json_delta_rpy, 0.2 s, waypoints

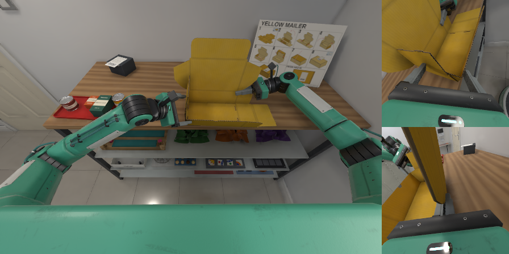R 669 -231 934, 4 96 -28, 100 -5 -3, 3. L 528 19 958, 55 -64 -54, -80 -21 -57, 97. Base. Head 0 52. Camera 129 -1 1355, 61 0 -79, -1 -100 0

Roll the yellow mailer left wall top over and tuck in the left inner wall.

{"right": {"position": {"x": 0.2, "y": -0.4, "z": -3.1}, "rotation": {"roll": -0.2, "pitch": 0.3, "yaw": -0.2}, "grip": 0.00}, "left": {"position": {"x": 26.5, "y": -11.9, "z": -2.9}, "rotation": {"roll": 1.6, "pitch": -0.6, "yaw": -7.3}, "grip": 0.73}, "base": {"forward": 0.2, "left": -0.2, "turn_left": 0.0}, "head": {"pan": -0.1, "tilt": 0.0}}
